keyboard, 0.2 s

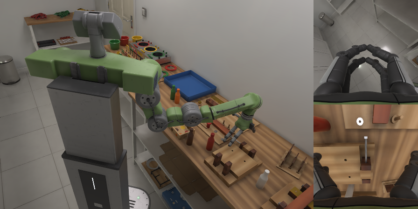R 496 870 892, 0 100 0, 83 0 55, 126, tips 19 -101 128, 18 103 128, -18 102 129, -18 -101 130. L -537 777 1357, -20 70 68, 93 35 -9, 0, tips 18 9 145, 18 -5 146, -18 -7 146, -18 7 145. Base. Camera 961, 2 59 80, 100 -4 0

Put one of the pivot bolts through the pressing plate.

R> thumb 0 1 1 index 0 -1 1 middle 0 -1 1 ring 0 2 2 L> thumb 0 0 1 index 0 1 0 middle 0 2 0 ring 0 -2 0
